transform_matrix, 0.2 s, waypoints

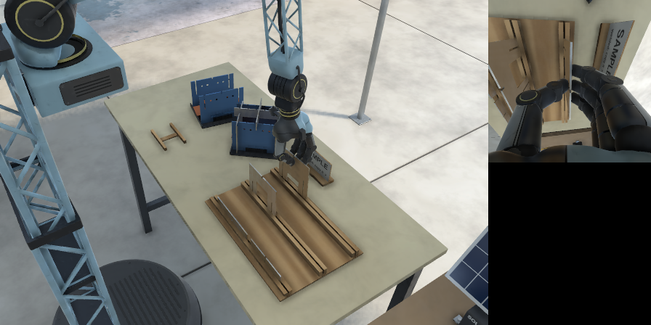R 614 -235 1000, 13 -7 -99, 99 -6 13, 0, tips 0 -12 175, 30 7 178, 0 8 177, -30 9 178. Camera -106 -1020 1940, 41 61 -67, 83 -56 0
matrix: 0.070 0.990 0.125 0.614 0.996 -0.062 -0.066 -0.235 -0.058 0.129 -0.990 1.000; gripper: 0.000; thumb: 0.000 -0.012 0.175; index: 0.030 0.007 0.178; middle: 0.000 0.008 0.177; ring: -0.030 0.009 0.178

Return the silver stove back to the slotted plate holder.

matrix: 0.062 0.990 0.126 0.614 0.996 -0.054 -0.066 -0.235 -0.059 0.130 -0.990 0.997; thumb: 0.000 0.010 0.164; index: 0.030 -0.008 0.170; middle: 0.000 -0.003 0.172; ring: -0.030 -0.002 0.173
